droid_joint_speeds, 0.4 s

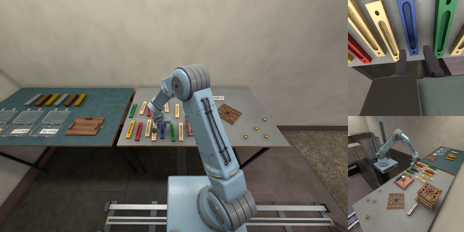R joints -25 43 12 104 -25 40 32, 486 282 70, 0 0 -100, 7 -100 0, 33. Torso joints 506. Base. Camera 18 184 711, 66 0 -75, 0 -100 0

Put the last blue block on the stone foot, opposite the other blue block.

[0.00, 0.09, -0.02, -0.07, 0.00, -0.03, 0.00, 0.54, 0.000, 0.000, 0.000, 0.000]
